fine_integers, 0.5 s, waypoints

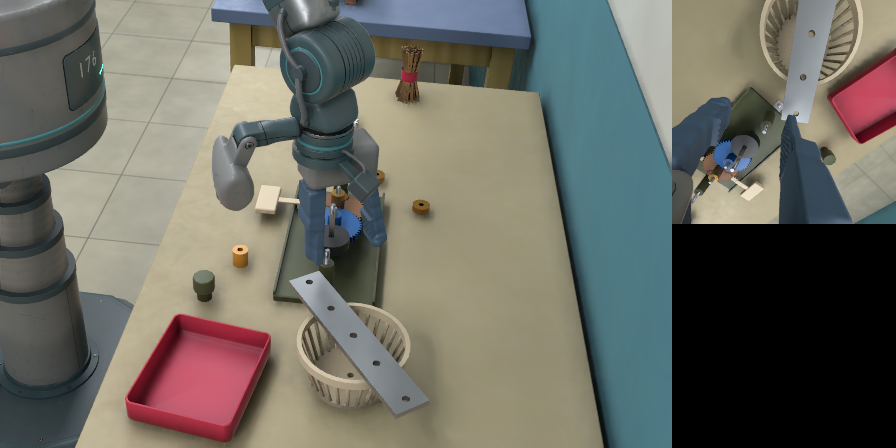R 570 -349 108, 1 -1 -100, -87 -49 0, 63. Camera 656 -1173 771, -7 80 -60, 99 12 5
56970,-34865,10755,27021,-15902,195,6299

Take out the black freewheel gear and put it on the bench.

54784,-26849,6900,26292,-17146,142,6301
